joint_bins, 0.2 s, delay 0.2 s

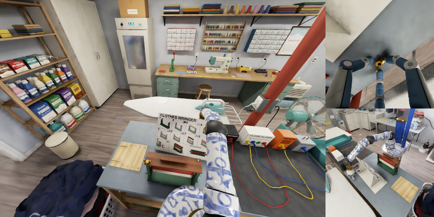R joints 7 72 1 47 0 54 -21, 714 -71 838, 11 0 -99, 96 24 11, 34, tips 0 -25 146, 22 12 146, -22 13 147. Torso joints 589. Base. Camera 25 163 1625, 77 11 -63, 14 -99 0

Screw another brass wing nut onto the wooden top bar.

128 128 128 128 128 128 128 45 128 132 128 124 126 128 131 126 128 128 128 128 128
